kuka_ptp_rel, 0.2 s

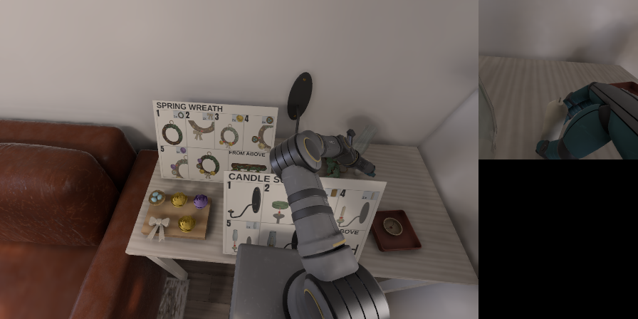R joints -24 76 -50 85 2 29 139, 538 -239 51, 46 -29 -84, -53 -85 0, 32, tips 13 16 104, 18 61 106, 3 61 105. Torso joints 575. Base. Camera 12 167 776, 57 7 -82, 12 -99 0

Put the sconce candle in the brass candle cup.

GRIP(23.5)
SET_thumb({thumb_x 0.1, thumb_y 1.2, thumb_z 0.0})
SET_index({index_x 0.0, index_y -4.2, index_z 0.0})
SET_middle({middle_x 0.0, middle_y -2.5, middle_z 0.0})
